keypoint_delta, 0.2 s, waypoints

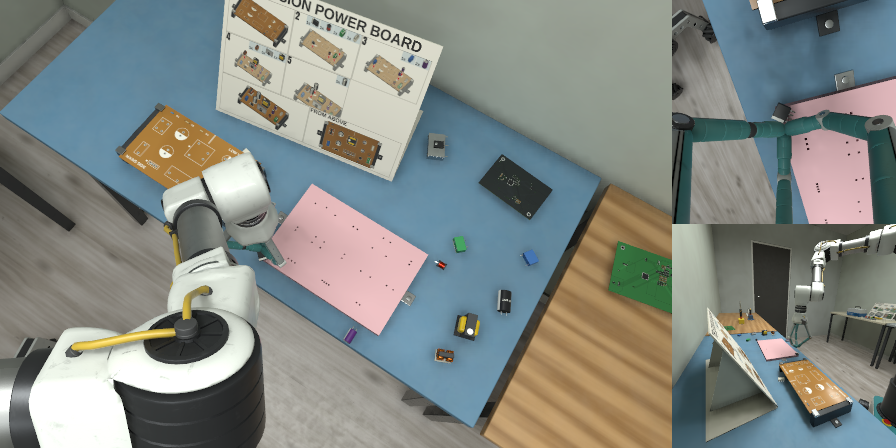R -114 931 288, 0 100 0, 98 0 21, 0, tips 0 -5 183, 5 4 184, -6 4 184. Base. Camera 983, 3 94 34, 100 -3 0

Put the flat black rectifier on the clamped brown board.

R500500500493500498507500501t500516495i504502506m496502506 B500500500
